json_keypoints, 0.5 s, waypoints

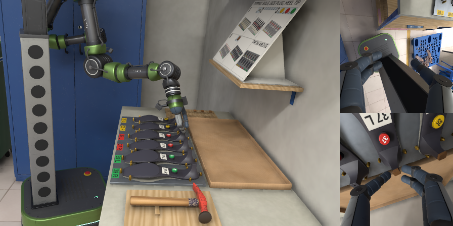R 405 -605 868, 40 -2 -92, 49 85 19, 20, tips 0 -20 145, 12 19 146, -12 17 146. L 197 26 962, -3 -42 -91, -43 -81 39, 58, tips 0 39 146, 12 -37 147, -12 -37 147. Base. Camera -158 -1576 1321, 43 84 -33, 90 -42 9
{"right": {"points": [357.3, -602.2, 977.7, 395.4, -622.2, 863.9, 415.0, -587.9, 871.5], "thumb": [0.0, -19.7, 145.4], "index": [11.5, 18.8, 146.4], "middle": [-11.5, 16.6, 146.2]}, "left": {"points": [199.9, 77.0, 1070.3, 179.8, -5.6, 977.0, 213.3, 58.2, 946.1], "thumb": [0.0, 38.6, 145.8], "index": [11.5, -37.0, 146.9], "middle": [-11.5, -37.0, 146.6]}, "base": [0.0, 0.0, 0.000]}

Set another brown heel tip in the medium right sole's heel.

{"right": {"points": [407.6, -541.4, 1002.5, 441.5, -563.2, 887.6, 463.2, -528.8, 895.0], "thumb": [0.0, -19.4, 144.7], "index": [11.5, 18.5, 146.2], "middle": [-11.5, 18.7, 146.3]}, "left": {"points": [199.9, 76.7, 1070.3, 179.8, -5.7, 976.9, 213.2, 58.0, 946.2], "thumb": [0.0, 38.5, 145.8], "index": [11.5, -37.5, 146.9], "middle": [-11.5, -36.5, 146.5]}, "base": [0.1, 0.1, 0.000]}
